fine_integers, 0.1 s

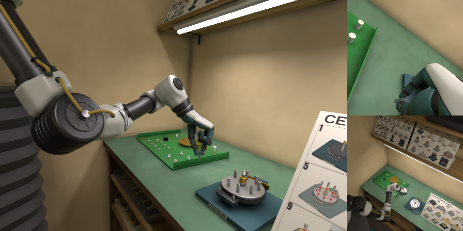R 418 -491 94, -13 -8 -99, 60 -80 -1, 0, tips 16 37 125, 17 55 126, 6 45 65, -10 42 58, -21 41 52. Base. Camera -162 -671 323, 88 43 -19, 44 -90 4
41768,-49096,9388,29355,9764,-2322,0,1591,3728,12489,1665,5541,12633,615,4461,6480,-992,4189,5770,-2131,4087,5238,0,0,0

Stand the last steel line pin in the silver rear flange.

38762,-53943,9821,30128,7171,-2640,0,1773,4572,12255,1788,4613,12333,615,4460,6466,-1001,4208,5745,-2053,3997,5296,1,-4,-1
